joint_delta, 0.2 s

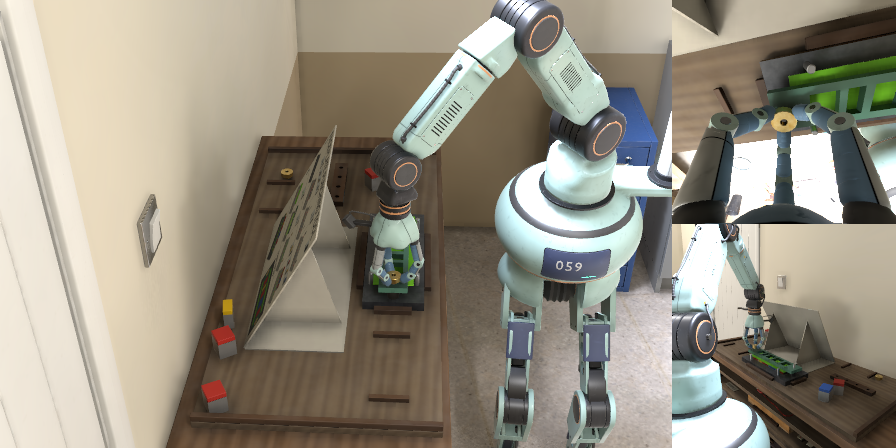R joints 53 28 102 8 45 162, 288 -401 89, 0 -1 -100, -76 65 -1, 23, tips 0 -19 146, 18 9 146, -17 10 146. Torso joints 287. Base. Camera 1689 -372 1165, -82 -8 -56, -8 100 -3

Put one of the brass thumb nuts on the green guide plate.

R500500500499500562485t499517491i485489492m517486489 B500500500
